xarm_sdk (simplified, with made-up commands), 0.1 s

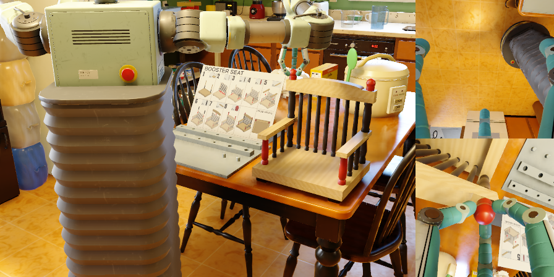R 380 -566 343, 0 0 -100, 68 73 0, 24, tips 0 -21 146, 18 9 147, -16 10 146. L 511 253 464, 0 0 -100, 0 -100 0, 142, tips 0 82 147, 71 -41 147, -71 -41 147. Base. Camera -1219 -295 712, 93 2 -36, 2 -100 -2
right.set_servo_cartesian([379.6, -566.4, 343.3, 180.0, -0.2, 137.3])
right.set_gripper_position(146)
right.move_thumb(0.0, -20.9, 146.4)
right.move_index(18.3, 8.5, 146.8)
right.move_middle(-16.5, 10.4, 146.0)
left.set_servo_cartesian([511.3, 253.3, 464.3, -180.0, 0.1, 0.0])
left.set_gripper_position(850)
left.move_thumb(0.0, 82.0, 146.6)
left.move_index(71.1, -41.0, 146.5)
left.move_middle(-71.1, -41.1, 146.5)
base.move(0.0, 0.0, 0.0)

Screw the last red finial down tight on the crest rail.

right.set_servo_cartesian([379.9, -566.9, 343.2, 180.0, -0.2, 136.9])
right.set_gripper_position(167)
right.move_thumb(0.0, -23.5, 146.3)
right.move_index(19.9, 10.0, 146.7)
right.move_middle(-19.0, 11.4, 146.0)
left.set_servo_cartesian([511.3, 253.2, 464.4, -180.0, 0.1, 0.0])
